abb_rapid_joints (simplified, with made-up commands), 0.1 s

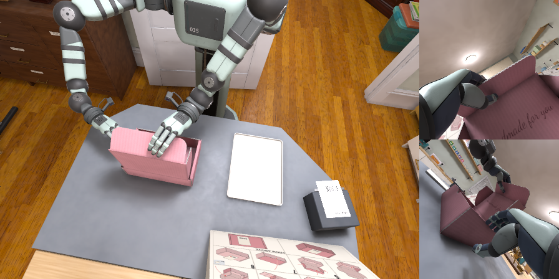R joints 93 47 40 80 -42 -31 -85, 568 -153 60, 28 63 -72, 29 66 69, 50, tips 13 8 104, 19 70 105, 3 70 105, -11 71 102. L joints 133 -1 24 108 2 69 -1, 625 14 229, 79 -36 -50, -56 -5 -83, 12, tips 12 -34 103, 17 -57 107, 3 -60 108, -12 -61 105. Torso joints 742. Base. Camera 844 200 765, -46 -9 -88, -28 96 5
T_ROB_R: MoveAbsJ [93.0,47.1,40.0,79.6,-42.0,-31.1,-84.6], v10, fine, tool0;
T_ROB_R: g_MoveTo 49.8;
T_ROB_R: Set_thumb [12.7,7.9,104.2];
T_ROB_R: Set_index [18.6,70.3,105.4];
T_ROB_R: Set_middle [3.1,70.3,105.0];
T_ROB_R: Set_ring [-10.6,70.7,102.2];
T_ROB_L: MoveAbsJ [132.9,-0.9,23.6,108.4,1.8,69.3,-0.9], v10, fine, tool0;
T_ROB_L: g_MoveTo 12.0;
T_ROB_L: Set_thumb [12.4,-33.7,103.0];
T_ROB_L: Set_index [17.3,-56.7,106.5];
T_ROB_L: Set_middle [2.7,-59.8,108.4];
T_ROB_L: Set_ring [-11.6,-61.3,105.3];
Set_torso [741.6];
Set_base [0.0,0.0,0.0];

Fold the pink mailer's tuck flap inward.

T_ROB_R: MoveAbsJ [92.8,46.6,39.4,79.2,-40.9,-30.8,-84.7], v80, fine, tool0;
T_ROB_R: g_MoveTo 34.8;
T_ROB_R: Set_thumb [12.8,7.9,104.2];
T_ROB_R: Set_index [16.8,49.7,102.3];
T_ROB_R: Set_middle [3.2,70.2,105.1];
T_ROB_L: MoveAbsJ [134.6,4.8,30.4,110.3,8.7,62.4,-0.9], v300, fine, tool0;
T_ROB_L: g_MoveTo 26.4;
T_ROB_L: Set_thumb [12.5,-21.5,103.7];
T_ROB_L: Set_index [17.3,-60.1,105.2];
T_ROB_L: Set_middle [3.7,-59.8,105.4];
T_ROB_L: Set_ring [-10.6,-62.3,103.3];
Set_base [0.1,0.1,0.0];
